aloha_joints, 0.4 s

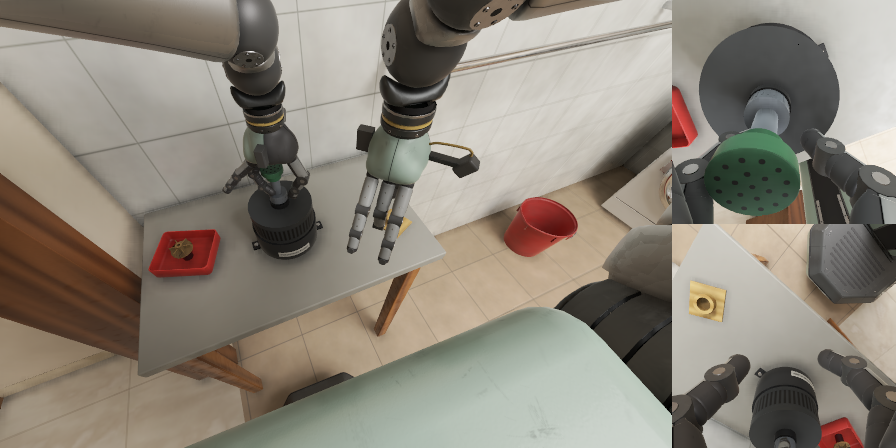R joints 146 45 -115 136 -75 39 39, 364 -200 234, 0 -1 -100, -74 67 -1, 54, tips 0 -37 144, 23 103 129, 0 35 146, -23 102 129. L joints 134 -5 -127 89 -49 45 -112, 514 -47 179, -2 0 -100, -47 -88 0, 27, tips 0 23 145, 23 -100 131, 0 -22 146, -23 -102 129. Torso joints 638. Base. Camera 124 -26 557, 57 -20 -79, -33 -94 0
[2.341, -0.079, -2.219, 1.560, -0.858, 0.787, -1.960, 0.21, 0.000, 0.023, 0.145, 0.023, -0.100, 0.131, 0.000, -0.022, 0.146, -0.023, -0.102, 0.129, 2.556, 0.782, -2.002, 2.367, -1.309, 0.678, 0.682, 0.43, 0.000, -0.037, 0.144, 0.023, 0.103, 0.129, 0.000, 0.035, 0.146, -0.023, 0.102, 0.129, 0.638, 0.000, 0.000, 0.000]

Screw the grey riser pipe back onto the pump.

[2.328, -0.087, -2.260, 1.497, -0.849, 0.809, -2.013, 0.36, 0.000, 0.033, 0.145, 0.023, -0.103, 0.129, 0.000, -0.031, 0.147, -0.023, -0.102, 0.129, 2.557, 0.780, -1.998, 2.370, -1.307, 0.680, 0.688, 0.43, 0.000, -0.037, 0.144, 0.023, 0.103, 0.129, 0.000, 0.036, 0.146, -0.023, 0.102, 0.130, 0.638, 0.000, 0.000, 0.000]
